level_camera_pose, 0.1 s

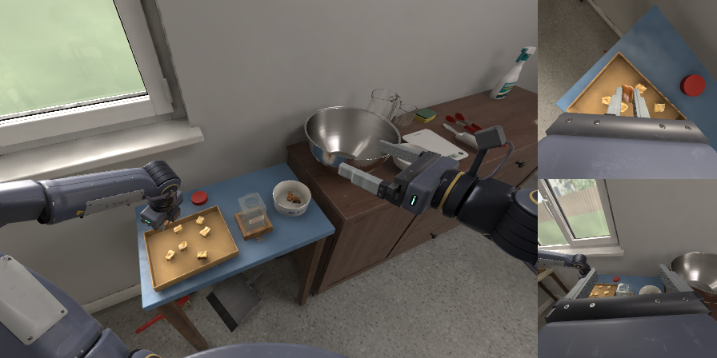R 174 280 333, -64 16 75, 76 8 64, 110. L -311 606 421, -29 95 13, 41 0 91, 18. Base. Camera 707, 0 71 71, 100 0 0
R544570333436516575576508564110 L422651355471595513541500591018 B500500500

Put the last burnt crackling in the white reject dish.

R543570333 L432642359473595517552500586008
